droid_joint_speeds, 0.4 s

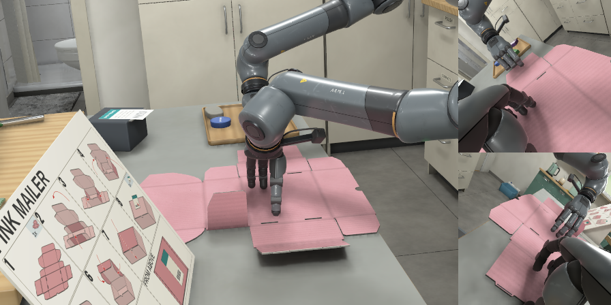R joints 13 53 -31 89 99 -66 -84, 460 -262 784, 1 12 -99, 0 99 12, 27, tips 17 15 109, 27 75 109, 6 44 75, -13 40 67. L joints 24 26 -45 93 63 -63 -50, 480 8 797, 2 -3 -100, 1 100 -3, 96, tips 17 11 122, 29 -107 123, 6 -107 125, -18 -106 121. Torso joints 727. Base. Camera 585 1177 1321, -2 -94 -35, -100 5 -7

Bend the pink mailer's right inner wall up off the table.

[-0.02, 0.01, 0.06, 0.02, 0.09, -0.03, -0.02, 0.86, 0.001, 0.005, -0.003, 0.000, 0.000, 0.000, 0.000, 0.000, 0.000, 0.000, 0.000, 0.000, -0.01, 0.00, 0.00, 0.01, 0.00, 0.00, 0.00, 0.00, 0.000, 0.000, 0.000, 0.000, 0.000, 0.000, 0.000, 0.000, 0.000, 0.000, 0.000, 0.000, 0.000, 0.000, 0.000, 0.000]
